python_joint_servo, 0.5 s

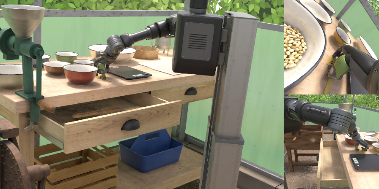R joints 38 88 121 111 41 67 -87, 449 -391 879, 0 0 -100, 59 -81 0, 20, tips 18 25 98, 20 73 98, 6 50 71, -12 46 64, -26 44 58. Torso joints 815. Camera 186 1542 1379, 2 -96 -28, -100 -5 8
arm.servo_j([0.657, 1.534, 2.108, 1.935, 0.709, 1.178, -1.519])
arm.gripper.move(0.020)
arm.move_thumb(0.018, 0.025, 0.098)
arm.move_index(0.020, 0.073, 0.098)
arm.move_middle(0.006, 0.050, 0.071)
arm.move_ring(-0.012, 0.046, 0.064)
arm.move_little(-0.026, 0.044, 0.058)
torso.move(0.815)

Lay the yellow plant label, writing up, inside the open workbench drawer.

arm.servo_j([0.664, 1.535, 2.110, 1.936, 0.718, 1.184, -1.528])
arm.gripper.move(0.005)
arm.move_thumb(0.019, 0.029, 0.096)
arm.move_index(0.021, 0.068, 0.096)
arm.move_middle(0.006, 0.049, 0.066)
arm.move_ring(-0.012, 0.046, 0.061)
arm.move_little(-0.025, 0.044, 0.055)
